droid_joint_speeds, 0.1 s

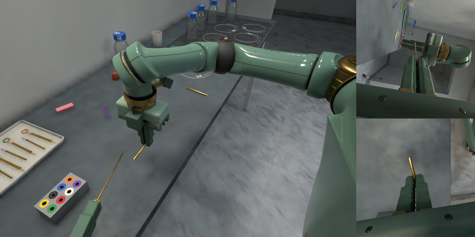R joints 101 25 -72 89 133 -134 34, 571 -116 98, 0 -1 -100, -98 21 -1, 4. L joints 69 43 -54 86 -49 62 -10, 597 96 129, 8 -100 -1, 1 -1 100, 2. Torso joints 179. Camera 403 254 517, 17 -74 -66, -97 -23 0

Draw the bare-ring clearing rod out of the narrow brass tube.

[-0.19, -0.02, -0.14, 0.06, -0.34, 0.32, 0.47, 1.00, 0.00, 0.00, 0.00, 0.00, 0.00, 0.00, 0.00, 1.00, 0.000]
